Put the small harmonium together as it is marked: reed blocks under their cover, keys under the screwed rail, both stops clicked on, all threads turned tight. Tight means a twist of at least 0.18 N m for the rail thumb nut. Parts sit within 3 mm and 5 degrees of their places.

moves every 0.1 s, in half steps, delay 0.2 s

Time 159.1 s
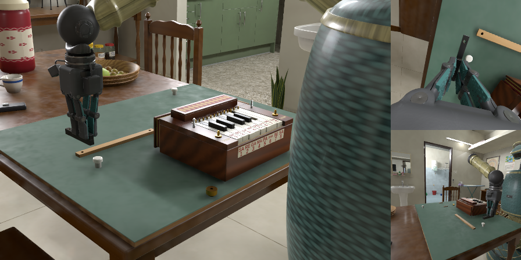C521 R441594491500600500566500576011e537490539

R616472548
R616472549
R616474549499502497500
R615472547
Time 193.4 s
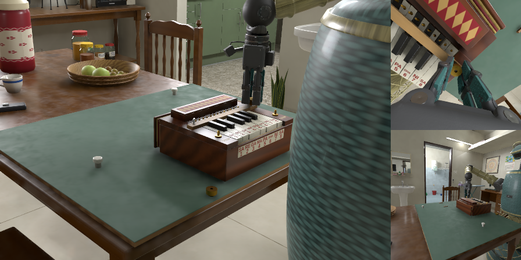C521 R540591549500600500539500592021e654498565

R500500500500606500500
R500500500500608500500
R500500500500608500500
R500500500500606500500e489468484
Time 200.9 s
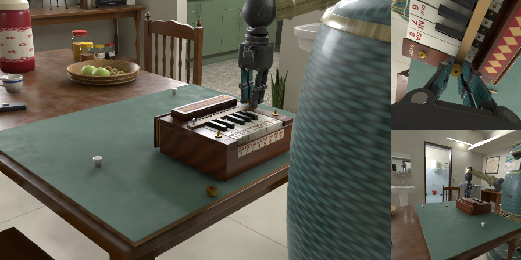C521 R540592549500600500428500570020e655505568

R500500500500606500500
R500500500499606502500
R500500500499608502500
R500498500500608500500
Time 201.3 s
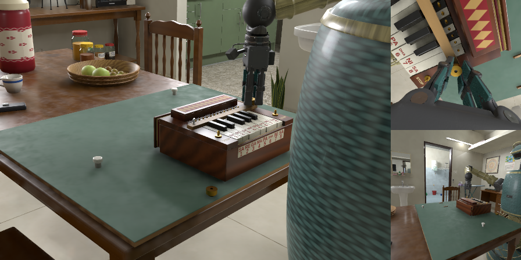C521 R540592549501600500500500600020e654501566

R500498500500606500500e494478491
R500498500500606500500
R500498500500608500500
R500498500500608500500
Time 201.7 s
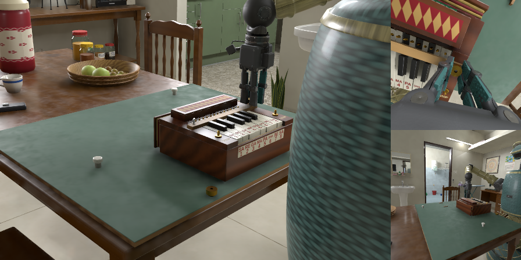C521 R540592549500600500571500571020e653496564

R500498500500606500500
R500498500500606500500e491470485
R502498501500608500500
R502498501500602500500
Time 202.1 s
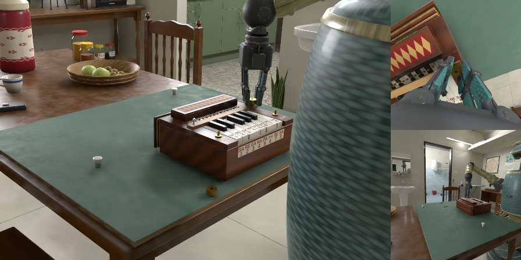C521 R540592548500600500600500498020e651489561

R502498501500586500500
R502498501500564500500
R502498501500532500500
R502498501500510500500
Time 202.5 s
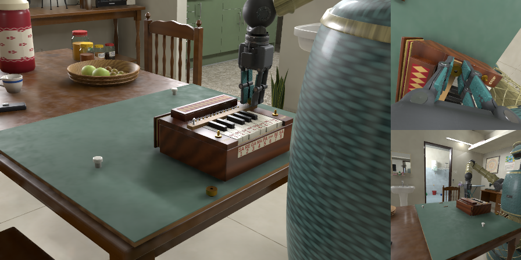C521 R540592548500600500576500435020e648482557

hold
hold
R500500500500500500500
hold
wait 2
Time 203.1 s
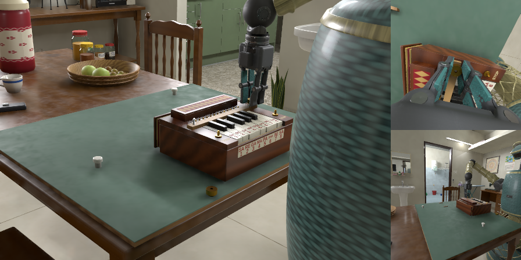C521 R540592548500600499569500428020e648480556

R500500500500500500500
hold
hold
hold
R500500500500500500510
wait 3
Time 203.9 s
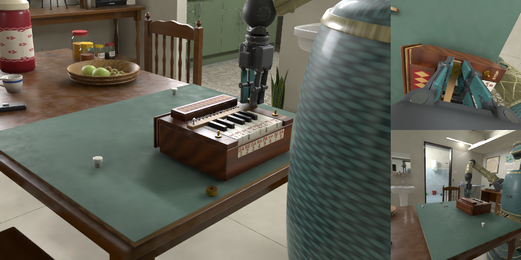C521 R540592548500600499569500428025e648480556

R499498497500496500500
R500498500501476498500
R500498500501450498500
R500500500500424500500
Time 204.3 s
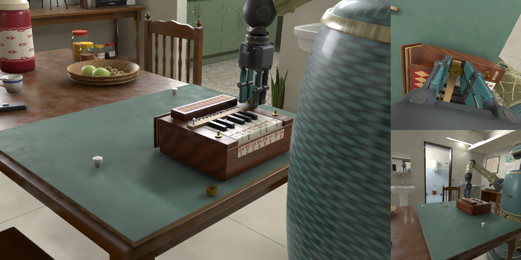C521 R540592548500600499571500430030e648480556

R500500500500404500500
R500500500500396500500
R498500499500394500500
R499500497500392500500
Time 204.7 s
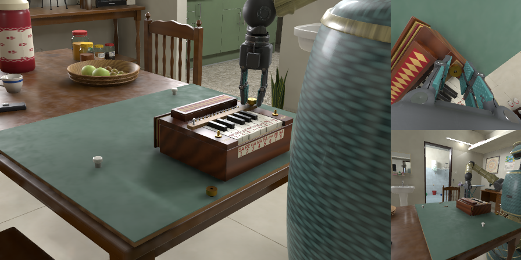C521 R541592549501600500598499482030e650486559

R500500500500392500500e513538518
R500500500500394500500
R498500499500394500500
R499500497500392500500
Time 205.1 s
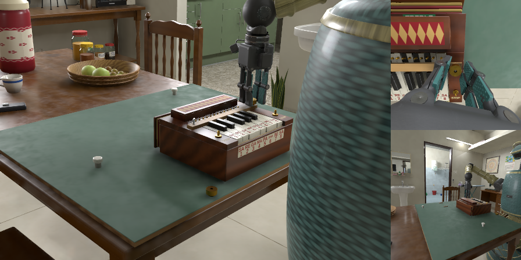C521 R540592549501600500582500558030e652493563

R499500497500392500500
R498500499500394500500
R500500500500394500500
R498498499500394500500
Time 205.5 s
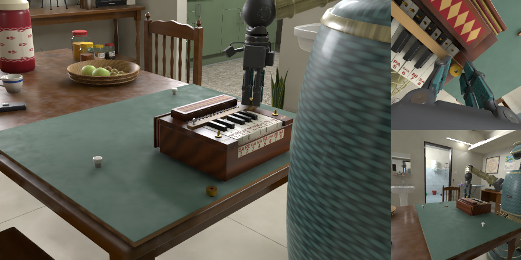C521 R540592549501600500516500599030e654499565

R501500498500392500500e505528510
R500500500500392500500
R500500500500394500500
R498500499500394500500
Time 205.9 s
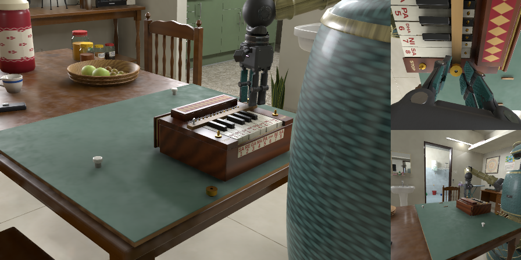C521 R541592549501600500440501580030e655504567

R499500497500394500500
R498500499500394500500
R498498499500396500500
R498500499500398500500
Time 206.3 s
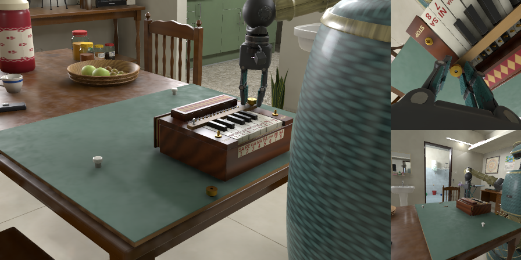C521 R541592549501600500401501515030e656508569

R501500498500398500500
R500498500502398501500
R500500500502400501500e500520504
R498500499500406500500
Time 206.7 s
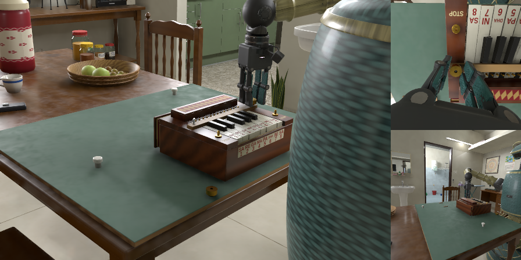C521 R541592549500600500419500442030e656511570

R498500499500422500500
R501500498500448500500
R499500497500476500500
hold
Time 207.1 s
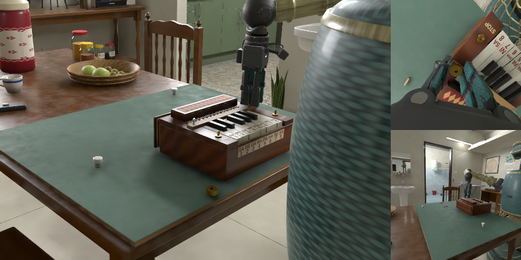C521 R540592549500600500469500405030e657514571

hold
R500498500501500498469
hold
R500500500500500500500
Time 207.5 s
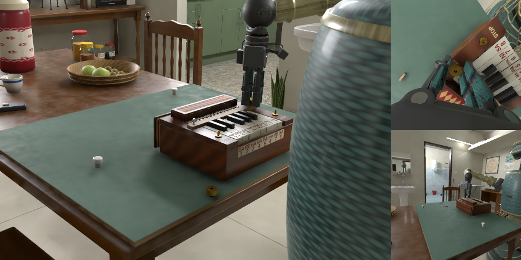C521 R540592549500600500475500403030e657514571

hold
R498500499500516500500
R498500499500540500500
R498500499500566500500
